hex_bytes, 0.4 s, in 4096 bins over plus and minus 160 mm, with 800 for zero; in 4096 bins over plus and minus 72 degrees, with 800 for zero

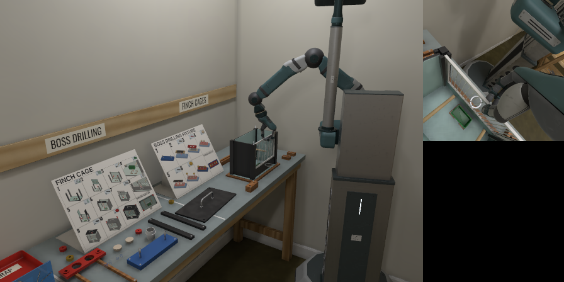R 291 592 1823, -20 96 18, 88 26 -40, 2, tips 17 31 124, 22 50 119, 5 47 118. Base. Camera 798, -1 31 95, 100 2 0

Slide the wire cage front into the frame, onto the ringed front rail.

800800800800800800A847F377F8048018E68437F4906855800800800
